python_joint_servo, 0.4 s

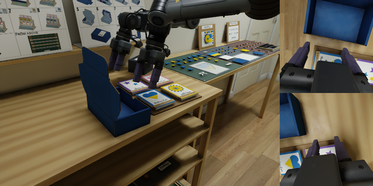R joints -10 -2 6 106 -1 -74 -2, 447 -279 122, 36 -2 -93, -5 -100 0, 42. L joints 48 1 -80 71 -68 -62 139, 458 -54 125, 36 6 -93, -3 -100 -8, 84. Torso joints 689. Base. Camera 913 476 423, -57 -69 -44, -78 62 3
right.servo_j([-0.177, -0.032, 0.101, 1.847, -0.022, -1.293, -0.038])
right.gripper.move(0.042)
left.servo_j([0.837, 0.025, -1.398, 1.243, -1.184, -1.080, 2.428])
left.gripper.move(0.084)
torso.move(0.689)
base.move(0.000, 0.000, 0.000)

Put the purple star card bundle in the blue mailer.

right.servo_j([-0.235, -0.121, 0.344, 1.820, -0.158, -1.355, -0.160])
left.servo_j([0.728, -0.145, -1.399, 1.050, -1.215, -1.091, 2.457])
